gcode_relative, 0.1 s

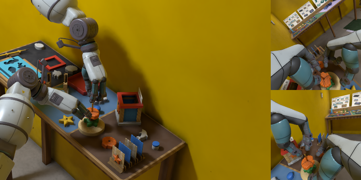R 576 67 106, 57 34 -75, 52 -85 1, 44, tips 21 14 153, 22 102 155, 9 55 92. L 630 79 156, 1 0 -100, -25 97 0, 11, tips 22 -40 152, 34 -71 154, 9 -71 154. Base. Camera 205 -1217 1166, 34 74 -58, 93 -35 10

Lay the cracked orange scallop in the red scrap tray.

T1 G91 G1 X6.1 Y-3.0 Z3.8 A-0.4 B0.8 C0.5 S43.9
T2 G91 G1 X2.2 Y6.0 Z14.0 A0.0 B0.0 C0.0 S0.0
